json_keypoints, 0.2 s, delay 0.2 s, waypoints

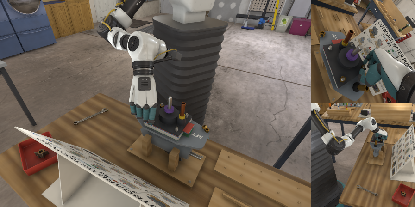R 419 -457 194, 0 0 -100, 92 -40 0, 8, tips 18 31 107, 18 64 108, 6 43 74, -10 40 66, -22 39 59. Base. Camera 781 -631 562, -70 38 -61, 47 88 1
{"arm": {"points": [418.7, -457.1, 314.0, 406.0, -451.8, 194.0, 431.5, -462.9, 194.1], "thumb": [17.9, 30.6, 106.5], "index": [17.6, 63.6, 107.9], "middle": [6.2, 43.2, 73.9], "ring": [-9.7, 39.7, 65.6], "little": [-21.6, 39.1, 59.3]}, "base": [0.0, 0.0, 0.000]}

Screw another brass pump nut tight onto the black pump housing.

{"arm": {"points": [418.6, -457.9, 313.3, 408.9, -453.9, 193.3, 428.5, -462.0, 193.3], "thumb": [18.2, 33.8, 105.7], "index": [18.7, 57.7, 108.1], "middle": [6.2, 43.3, 74.1], "ring": [-9.7, 39.7, 65.8], "little": [-21.2, 39.1, 58.9]}, "base": [-0.1, -0.2, -0.001]}
